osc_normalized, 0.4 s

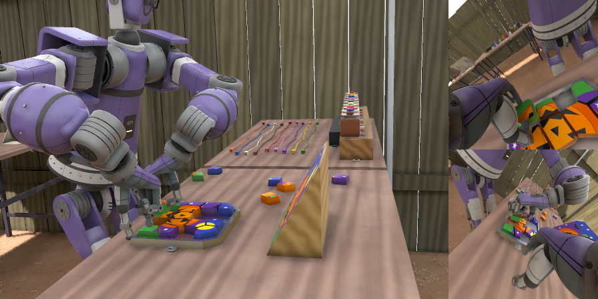R 391 -399 933, 0 0 -100, -7 100 0, 31, tips 15 15 125, 15 79 125, 7 43 74, -10 40 66. L 302 -218 904, 0 0 -100, 94 34 0, 23, tips 17 -20 107, 17 -72 108, 6 -45 63, -10 -42 56. Base. Camera 976 -1073 1252, -49 85 -20, 87 49 -6

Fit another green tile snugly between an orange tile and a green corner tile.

[0.001, -0.005, 0.000, 0.000, 0.000, 0.000, 0.35, 0.000, 0.000, 0.000, 0.000, 0.000, 0.000, 0.000, 0.000, 0.000, 0.000, 0.000, 0.000, -0.024, -0.038, -0.090, 0.004, 0.006, -0.051, 0.83, 0.000, 0.000, 0.000, 0.000, 0.000, 0.000, 0.000, 0.000, 0.000, 0.000, 0.000, 0.000, 0.000, 0.000, 0.000]
